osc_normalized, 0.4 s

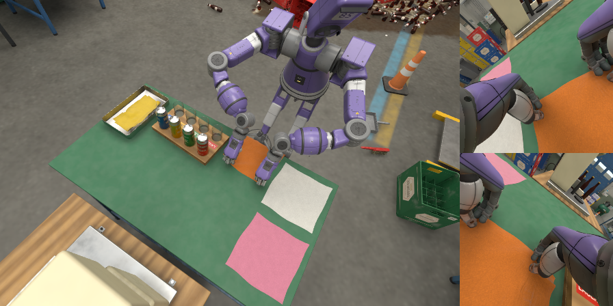R 566 -73 15, -8 0 -100, 100 -1 -8, 7, tips 15 35 124, 21 56 124, 4 57 124, -12 59 122. L 579 80 14, -7 0 -100, -100 1 7, 6, tips 15 -34 125, 21 -54 124, 4 -57 124, -13 -59 122. Base. Camera 1117 171 1035, -48 -23 -85, -53 85 6

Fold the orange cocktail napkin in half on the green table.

[0.253, 0.009, -0.004, 0.000, 0.000, 0.000, 0.73, 0.000, 0.000, 0.000, 0.002, 0.005, 0.006, 0.000, 0.004, 0.006, 0.000, 0.000, 0.000, 0.213, 0.021, 0.002, 0.000, 0.000, 0.000, 0.72, 0.000, 0.000, 0.000, 0.004, -0.024, 0.004, 0.001, -0.010, 0.009, 0.000, 0.000, 0.000, 0.000, 0.000, 0.000]
